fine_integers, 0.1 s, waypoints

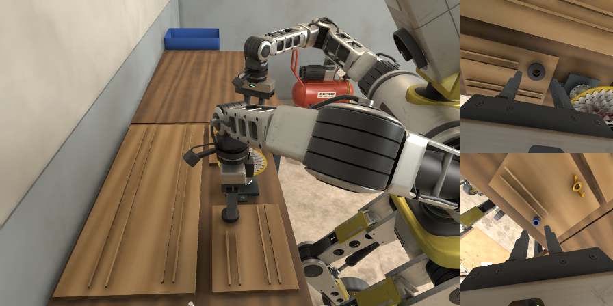R 380 -303 96, 0 0 -100, 90 -43 0, 32. L 439 67 69, 0 0 -100, 8 -100 0, 57. Base. Camera 428 584 554, 2 -82 -57, -100 -4 1
38034,-30255,9602,-26495,-16810,41,3235,43852,6716,6868,-31340,-1316,21,5738,0,0,0

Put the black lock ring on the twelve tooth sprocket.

38055,-30255,9590,-26493,-16810,46,3235,43881,6735,3331,-31370,-1339,-82,5738,2,4,-2
